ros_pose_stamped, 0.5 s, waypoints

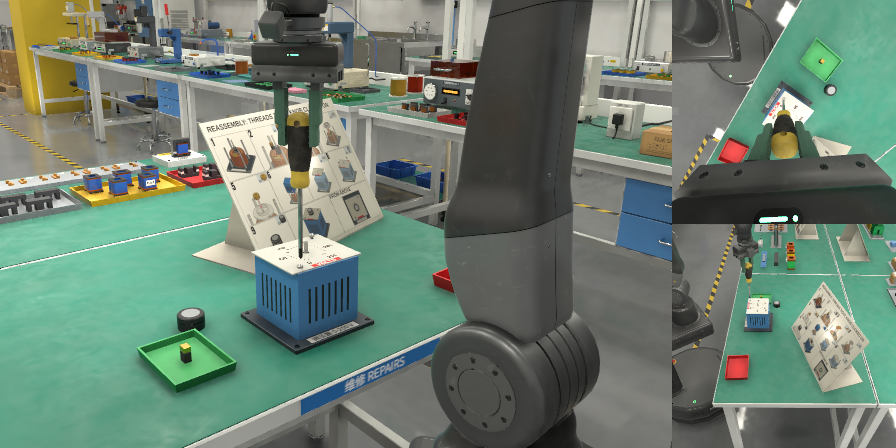R 354 -249 303, 0 0 -100, 100 7 0, 31. Base. Camera 86 553 469, 25 -91 -32, -96 -26 1
pose: {position: {x: 0.3539, y: -0.2495, z: 0.3031}, orientation: {x: -0.682, y: -0.732, z: -0.001, w: 0.000}}
gripper: {position: 0.0309}
base: {forward: 0.0000, left: 0.0000, turn_left: 0.000}

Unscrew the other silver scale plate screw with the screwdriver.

pose: {position: {x: 0.3530, y: -0.2491, z: 0.2976}, orientation: {x: -0.941, y: -0.337, z: -0.002, w: -0.001}}
gripper: {position: 0.0214}
base: {forward: -0.0002, left: 0.0001, turn_left: 0.000}
